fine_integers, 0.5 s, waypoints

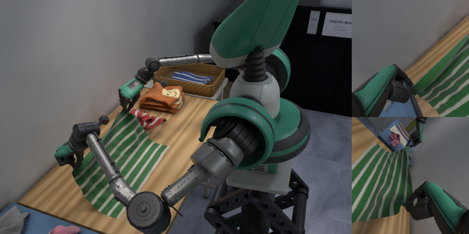R 574 -157 183, 30 0 -95, 36 93 11, 0, tips 16 42 122, 16 56 124, 7 45 63, -10 43 56, -22 42 51. L 573 234 183, 0 0 -100, -99 15 0, 0, tips 15 -42 123, 16 -55 125, 7 -45 63, -11 -43 56, -22 -41 51. Base. Camera -95 968 978, 31 -78 -55, -93 -35 -3
57435,-15728,18261,5437,27841,821,0,1561,4209,12232,1643,5609,12385,665,4486,6300,-1002,4330,5578,-2174,4159,5129,57259,23440,18280,20460,-23825,15,0,1542,-4207,12253,1630,-5467,12480,654,-4474,6280,-1057,-4321,5613,-2218,-4127,5136,0,0,0

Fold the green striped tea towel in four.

62204,-15766,14099,5378,27433,872,0,1964,7086,10707,2230,2690,10770,658,4430,6324,-1015,4359,5555,-2131,4157,5130,62071,23391,14174,20509,-23848,68,0,1968,-7130,10666,2348,-2287,10662,648,-4475,6270,-1076,-4347,5577,-2182,-4123,5139,-2,2,1
